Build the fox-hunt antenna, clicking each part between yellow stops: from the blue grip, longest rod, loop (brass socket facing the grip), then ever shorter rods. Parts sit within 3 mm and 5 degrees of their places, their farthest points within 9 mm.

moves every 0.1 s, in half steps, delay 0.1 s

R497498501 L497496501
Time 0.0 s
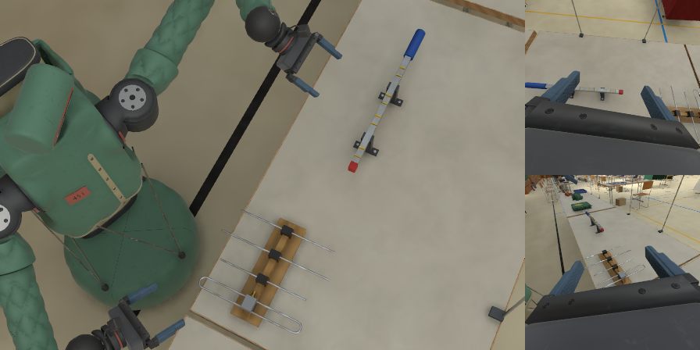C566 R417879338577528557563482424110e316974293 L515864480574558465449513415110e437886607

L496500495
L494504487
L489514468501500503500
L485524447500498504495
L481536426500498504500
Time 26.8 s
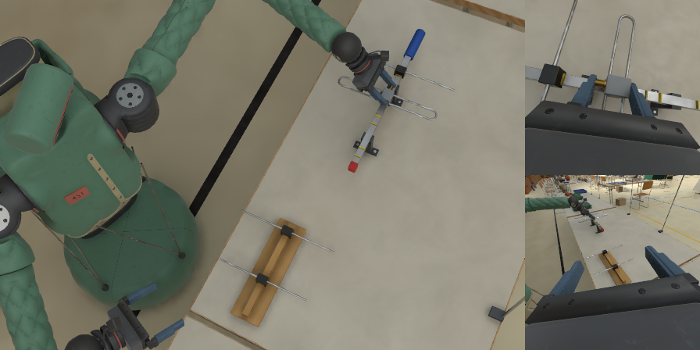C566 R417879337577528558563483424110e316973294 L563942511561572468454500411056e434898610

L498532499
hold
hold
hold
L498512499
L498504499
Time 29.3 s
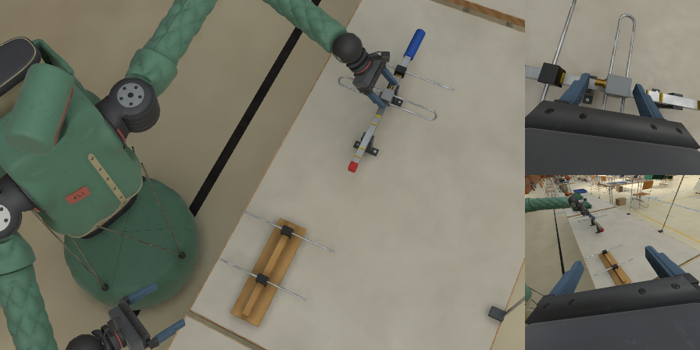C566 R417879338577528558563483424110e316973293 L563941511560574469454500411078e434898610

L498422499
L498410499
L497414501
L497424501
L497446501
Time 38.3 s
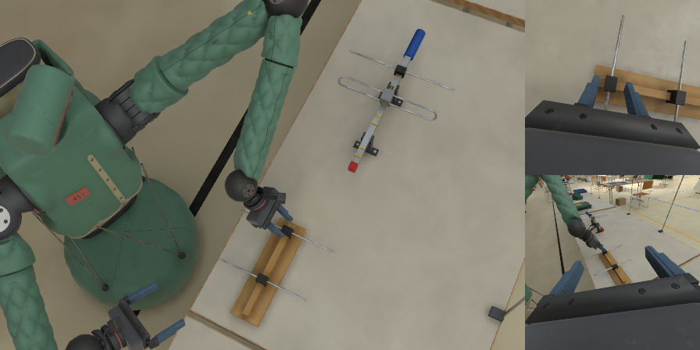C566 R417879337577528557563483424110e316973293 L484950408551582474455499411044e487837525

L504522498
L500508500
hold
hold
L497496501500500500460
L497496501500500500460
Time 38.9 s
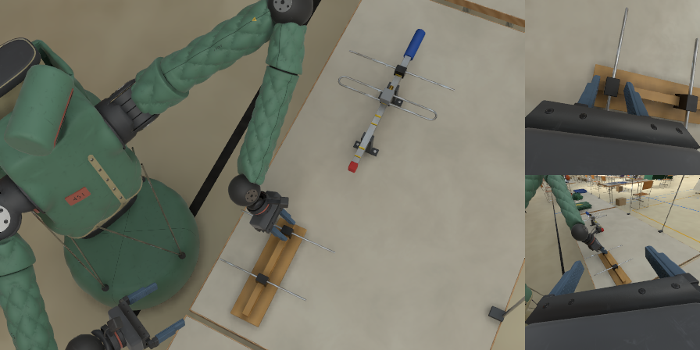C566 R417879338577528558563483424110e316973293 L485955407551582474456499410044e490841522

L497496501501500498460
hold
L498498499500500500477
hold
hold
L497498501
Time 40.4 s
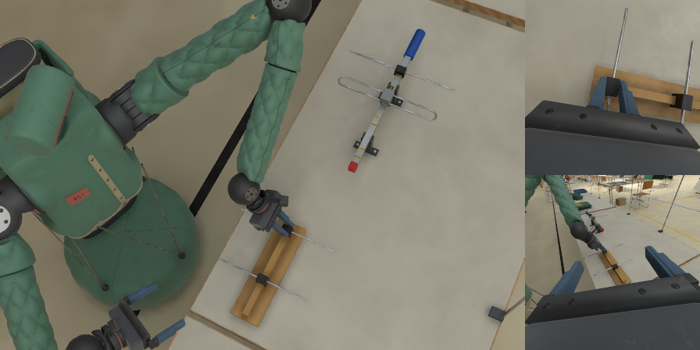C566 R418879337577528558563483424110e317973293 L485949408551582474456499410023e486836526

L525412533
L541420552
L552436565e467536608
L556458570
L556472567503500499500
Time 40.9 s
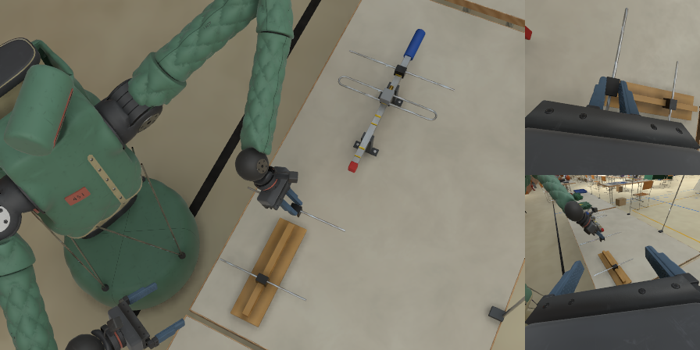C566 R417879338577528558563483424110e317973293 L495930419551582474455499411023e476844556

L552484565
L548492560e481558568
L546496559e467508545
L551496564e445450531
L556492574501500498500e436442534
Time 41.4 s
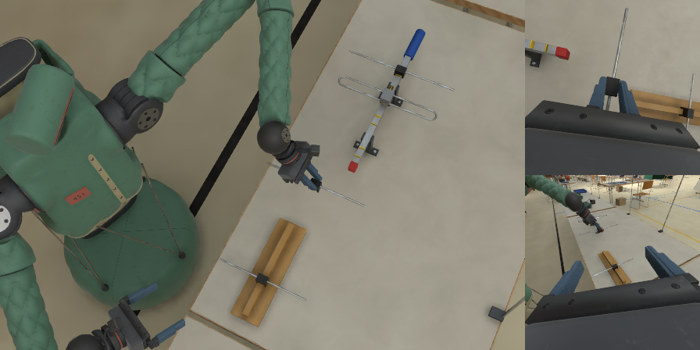C566 R418879338577528558563483424110e316973293 L509928436550582474455499411023e466851573

L563494583e440466539
L570496587e447478536
L573498589e453482528
L570498587e461484523
L568496586e467484518
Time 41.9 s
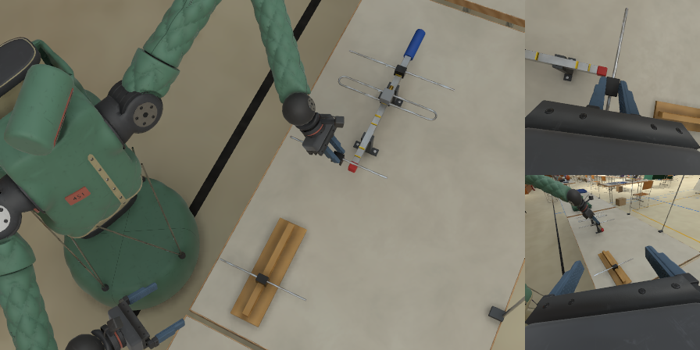C566 R418879338577528558563483424110e316973293 L527928458551582474455499411023e450843583

L568496586
L570498587
L570504587
L564510581
L555520572
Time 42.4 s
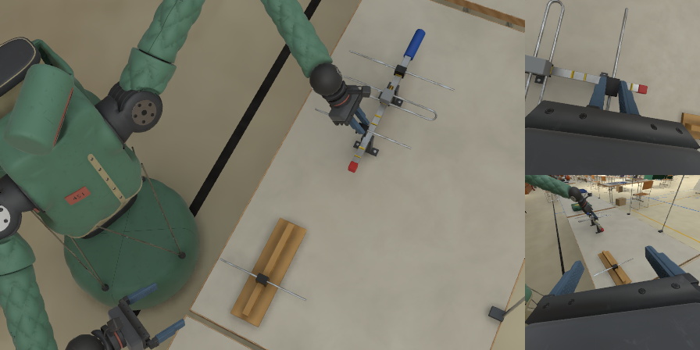C566 R417879338577528558563483424110e316973293 L543929478551582474455499411023e443841587

L542526555
L527526534
L511522518
L501512505
L497504501
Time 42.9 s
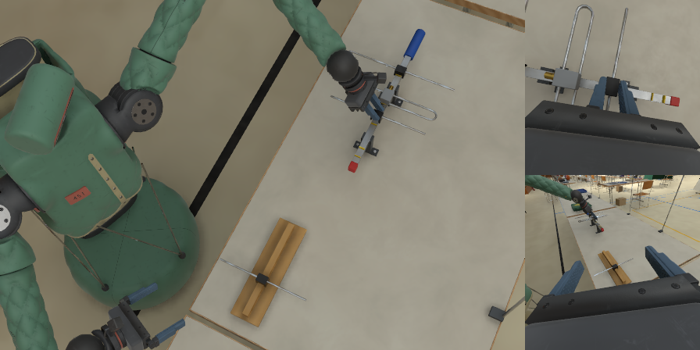C566 R418879338577528558563483424110e316973293 L554936491551582474455500411023e443844589

hold
L497498501
hold
L497496501
L497496501
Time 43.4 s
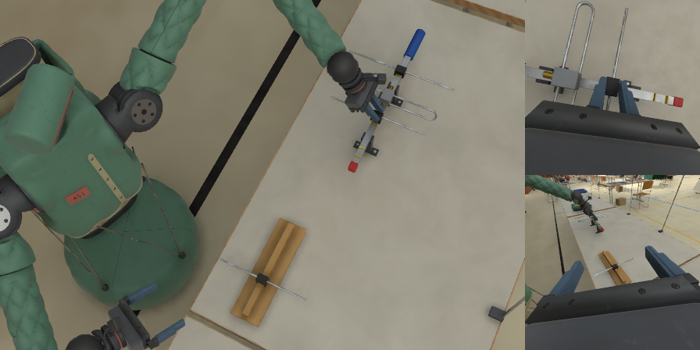C566 R417879338577528558563483424110e316973293 L554937491551582474455500411023e443845589

L495500501
L495504501
L496508500
L497510501
L497512501
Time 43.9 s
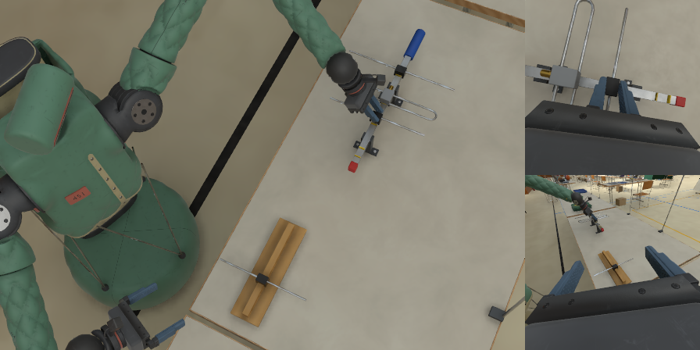C566 R417879338577528558563483424110e316973293 L553939491551582474455500411023e444845589

L497512501
L497514501
L497516501
L497518501
L497526501
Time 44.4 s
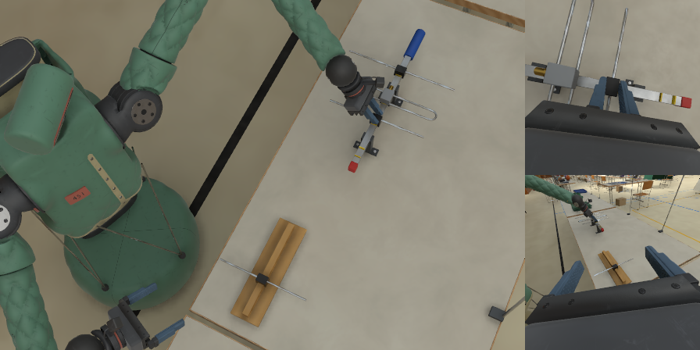C566 R417879337577528558563483424110e316973293 L553942491552581474455500411023e444846589

L497530501
L498530499
L497530501
hold
hold
L497518501
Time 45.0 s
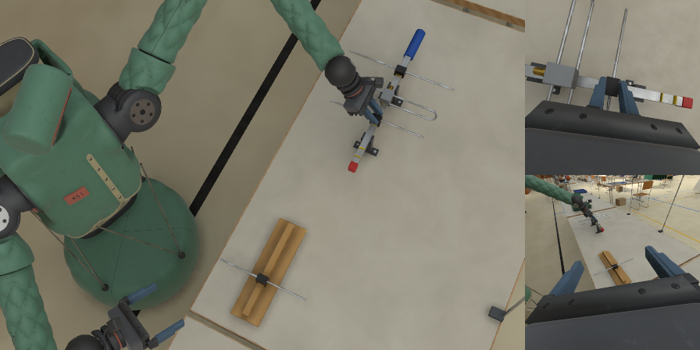C566 R417879337577528558563483424110e317973294 L553942491553581473455500411023e445846589

L497508501
L497500501
L497494501
L497492501
hold
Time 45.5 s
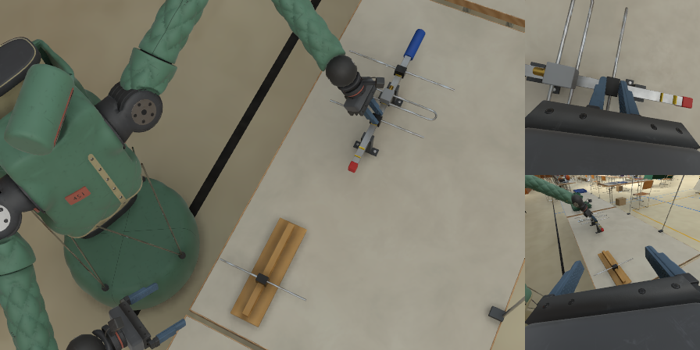C566 R418879338577528558563483424110e316973293 L554942491551582474455500411023e444846589

hold
hold
L497492501502500501522
L497494501
hold
L496498500500500500500
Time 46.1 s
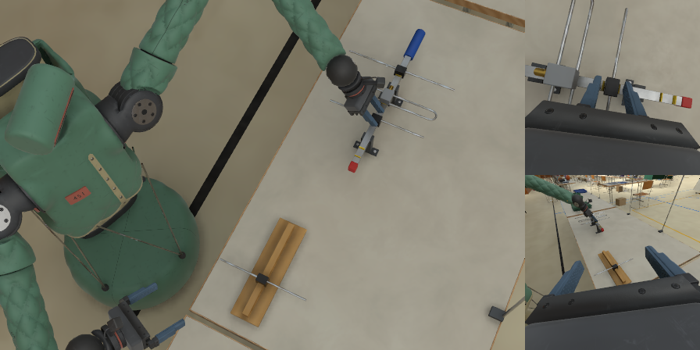C566 R417879338577528558563483424110e316973293 L554942491551582474455500411045e444846589

hold
hold
hold
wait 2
L496486500
L492474498
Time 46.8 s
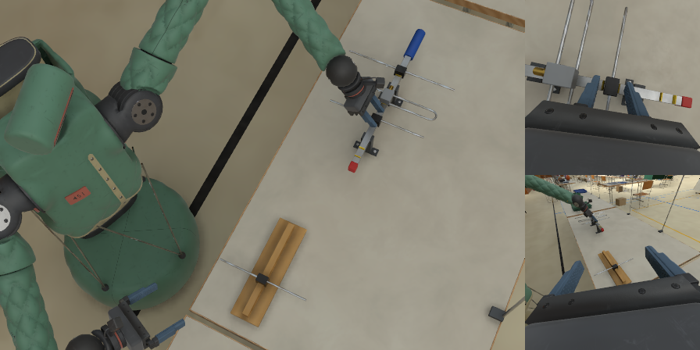C566 R417879338577528558563483424110e316973293 L553942491551582474455500411045e444846589

L480454486
L466442471
L450444450
L436456428499500497500
L430474418
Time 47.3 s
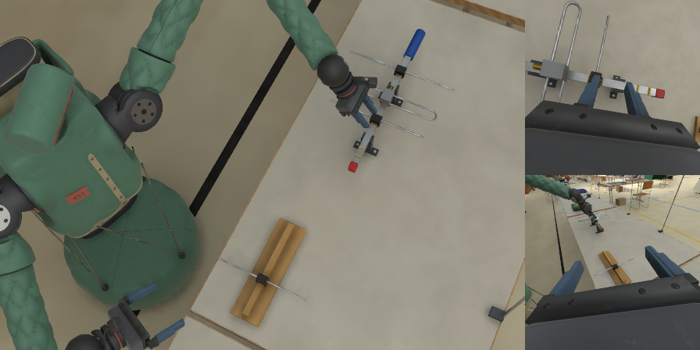C566 R417879337577528557563483424110e316973293 L544930481552582474455500411045e441841588

L426488413498500499500e535508479
L425498410498500499500e548520477
L428500409e558530476
L428502409498500499500e566540474
L425502410497500498500e573548466
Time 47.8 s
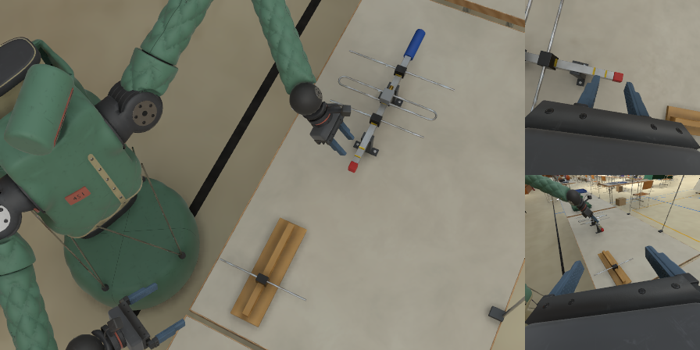C566 R417879338577528558563483424110e316973293 L525929457553581474455500411045e451845583

L427502411e580560466
L429502415499502497500e585566457
L440502428
L453500442e571570462
L460498454498500499500
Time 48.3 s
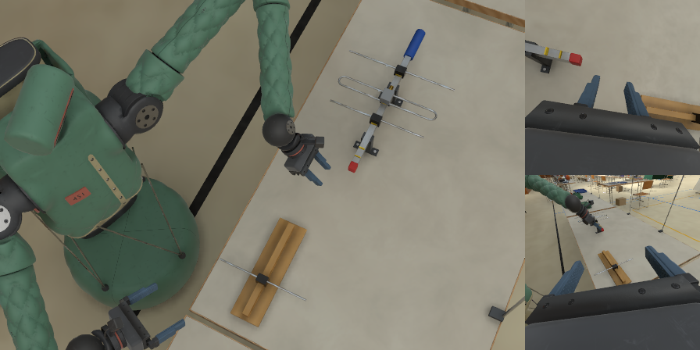C566 R418879337577528558563483424110e317973293 L509930437554580473455501411045e469859575

L462500455e542492448
L458500450498500499500e523416421
L451500441e516388401
L448500438e520408398
L444502433498500499500e525426390
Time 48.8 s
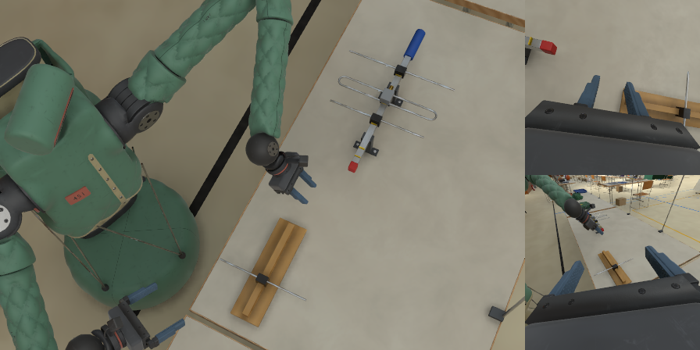C566 R417879337577528558563483424110e316973293 L498931422555579473455500411045e476844556

L438502424e526426372
L429502415498502499500e523426354
L424502407499502497500e516428341
L424502407e519450344
L429504412498500499500e518472353
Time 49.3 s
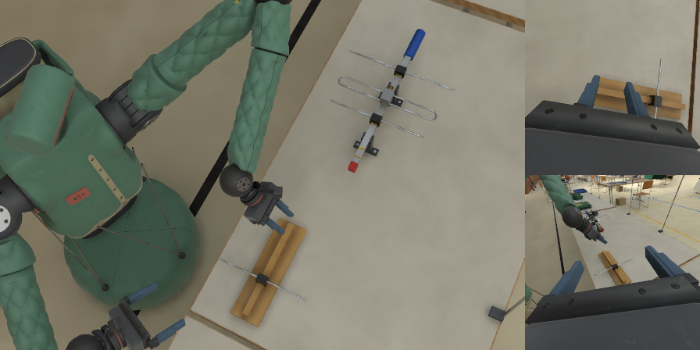C566 R417879337577528558563483424110e317973293 L481933400556578472455501411045e480825520

L430506413
L432512414498500499500e521502357
L439520418e538540372
L452530431498502499500e549568392
L468534447e550578418
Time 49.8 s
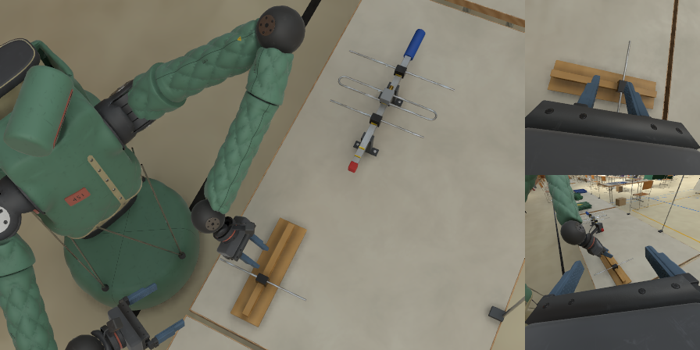C566 R417879337577528558563483424110e317973293 L466937380557577472456501410045e484825491

L484534468e546580448
L493526484498500499500e534564469
L498514496e518534485
hold
L499500502
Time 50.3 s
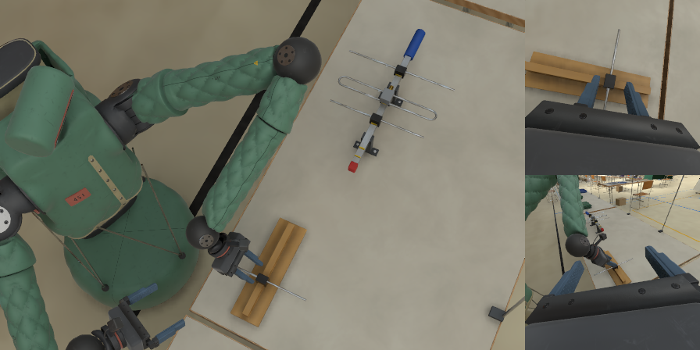C566 R417879337577528558563483424110e317973293 L462944373557577471455500411045e493840479

hold
L500498500
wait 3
L499498502
hold
hold
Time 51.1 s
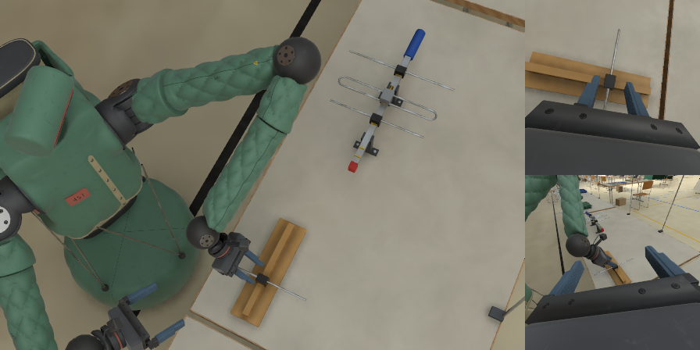C566 R417879337577528558563483424110e317973293 L463944373557577471455500411045e493840479

L499498502
L505510499
L512524495
L517538494
L517540494
L510534494
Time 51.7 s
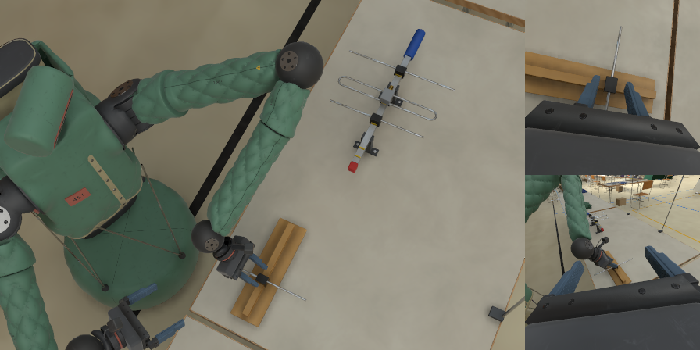C566 R417879337577528558563483424110e317973293 L466952372557577471455500411045e495844477

L504522498
hold
L499500502
hold
L498498499500500500460
L497496501500500500460
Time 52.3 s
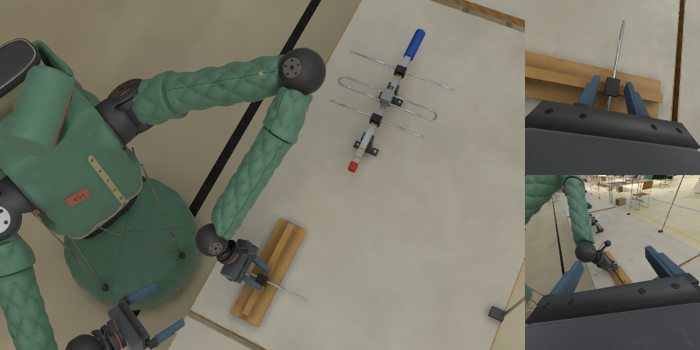C566 R417879337577528558563483424110e317973293 L467955371557577471455500411045e496846475

L497496501500500500460
L499496502500500500460
hold
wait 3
L497494501
L497486501
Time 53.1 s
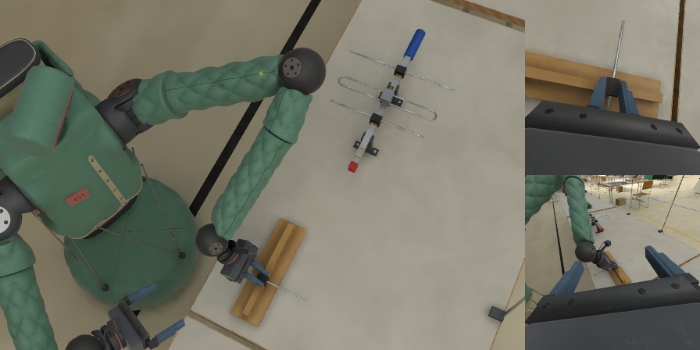C566 R417879337577528558563483424110e317973293 L467955371557577471455500411023e496846476

L499470502
L501448505
L508428514
L517414526
L531414541
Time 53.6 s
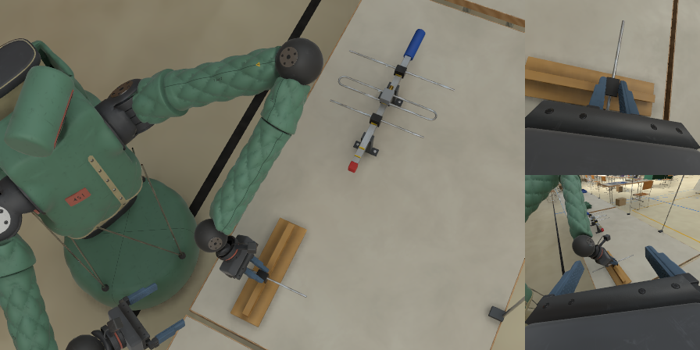C566 R417879337577528558563483424110e317973293 L468943373557577471455500411023e493839487

L545428558
L557446573
L564464581
L566478585
L566490585
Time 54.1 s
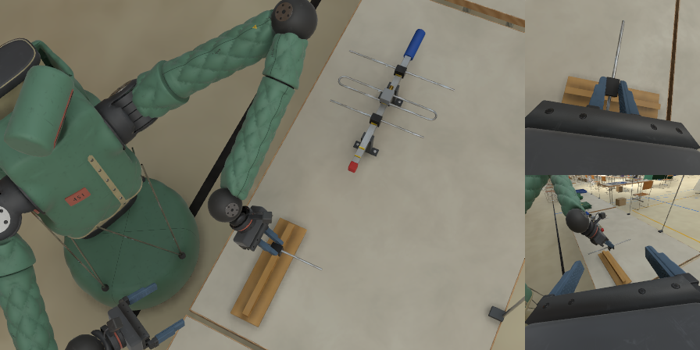C566 R417879338577528558563483424110e317973293 L482929390557577471455500411023e492845521

L565494587
L565496587
L567496588
L567498588
L565498587
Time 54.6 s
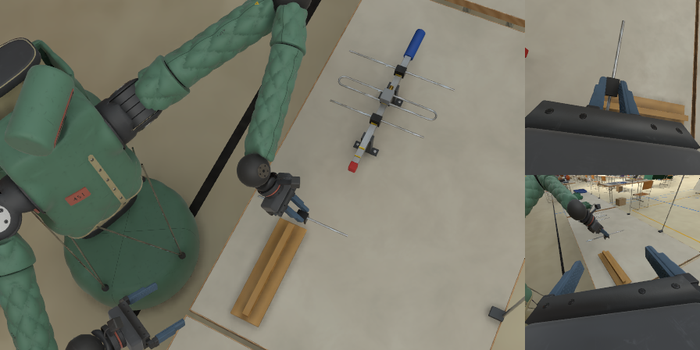C566 R417879338577528558563483424110e317973293 L500928413557577471455500411023e487870556

L567498588
L565496587
L567496588
L565498587
L565498587
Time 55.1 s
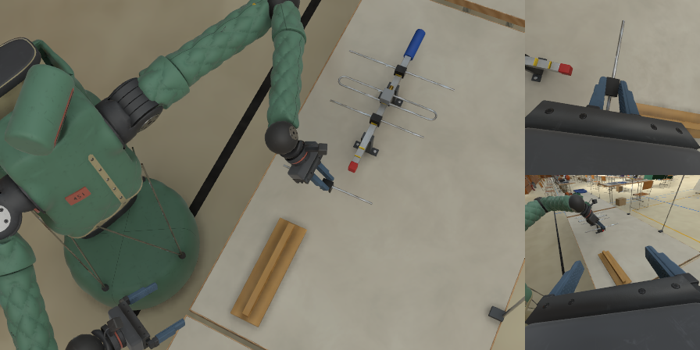C566 R417879338577528558563483424110e316973293 L516928434557577471455499411023e480906575

L567500588
L565502584
L562510580
L552520570500500500500
L539526553
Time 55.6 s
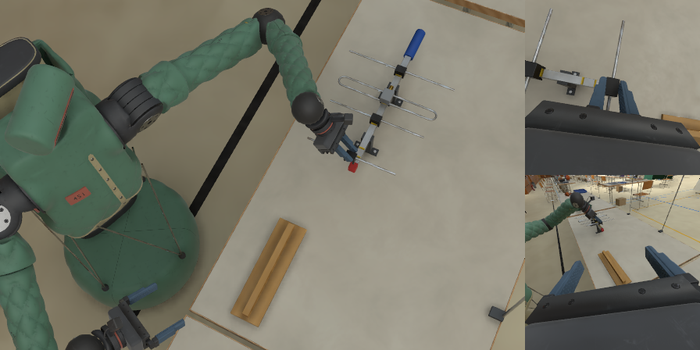C566 R417879337577528558563483424110e316973293 L534930456557577471455499411023e468943580

L525526533
L510520515
L501510505
L497504501
L497498501
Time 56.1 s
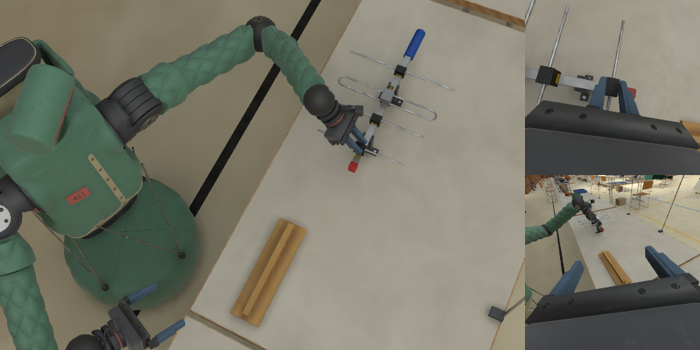C566 R417879337577528558563483424110e316973293 L540937465557577471455499411023e461953582

hold
hold
hold
L498504499
L498510499501500498500
L498514499
